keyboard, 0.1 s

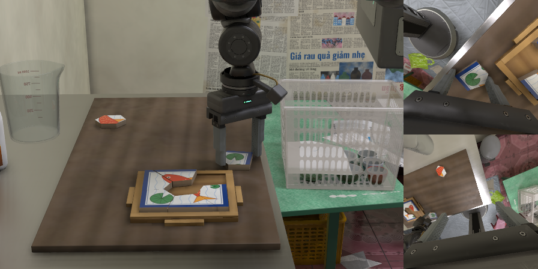R -46 173 1466, 0 100 0, 10 0 100, 110. L 65 485 1127, 0 100 0, -85 0 -53, 69. Base. Camera 1426, 0 37 93, 100 1 0

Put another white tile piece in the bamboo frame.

L> a1 r7 s1 x10
